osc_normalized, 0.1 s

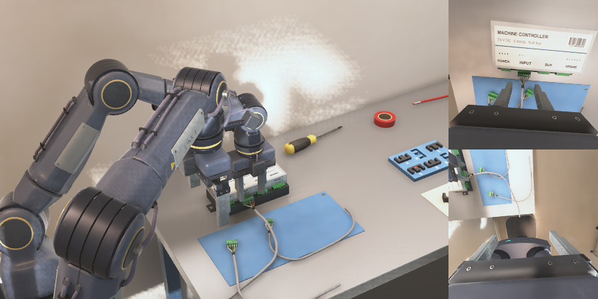R 372 -63 1167, 0 0 -100, 0 -100 0, 110. L 582 175 927, 0 -1 -100, 100 0 0, 46. Camera 44 -860 1892, 34 74 -58, 89 -45 -5

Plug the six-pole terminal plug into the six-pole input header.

[0.000, 0.000, 0.000, 0.000, 0.000, 0.000, -1.00, 0.000, -0.023, 0.085, 0.000, 0.000, 0.000, 0.16]
